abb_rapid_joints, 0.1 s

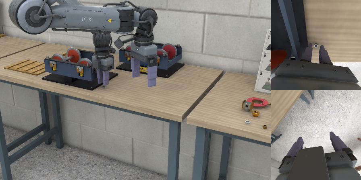R joints -50 1 -1 137 2 -87 -1, 160 -247 210, 0 0 -100, 0 -100 0, 94. L joints 8 43 -65 97 -42 -52 -56, 218 203 34, 0 0 -100, 32 -95 0, 26. Torso joints 697. Base. Camera -439 -1191 638, 47 79 -39, 86 -52 0
T_ROB_R: MoveAbsJ [-50.1,0.6,-0.7,137.3,2.3,-87.1,-1.2], vmax, fine, tool0;
T_ROB_R: g_MoveTo 94.0;
T_ROB_L: MoveAbsJ [8.0,42.5,-64.9,96.7,-41.8,-51.9,-56.1], vmax, fine, tool0;
T_ROB_L: g_MoveTo 26.1;
Set_torso [696.7];
Set_base [0.0,0.0,0.0];

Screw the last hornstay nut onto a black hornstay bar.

T_ROB_L: MoveAbsJ [8.3,41.6,-66.1,93.9,-39.0,-50.7,-58.4], vmax, fine, tool0;
